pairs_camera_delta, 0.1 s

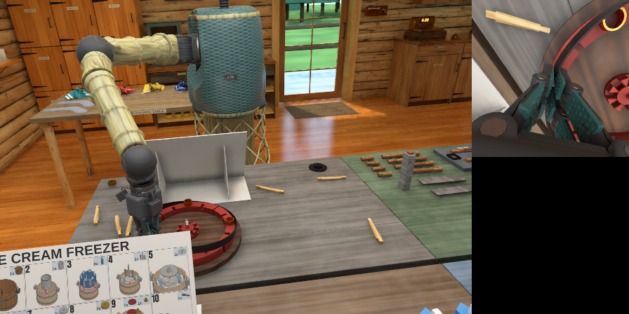R -241 228 932, 2 93 36, 60 -30 74, 4. Base. Camera 696, -5 -90 -43

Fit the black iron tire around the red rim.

position x=+0 y=+3 z=+0 rotation rx=+0.3 ry=+0.1 rz=-0.2 grip=-4 | base forward=+0 left=+0 turn_left=+0.0
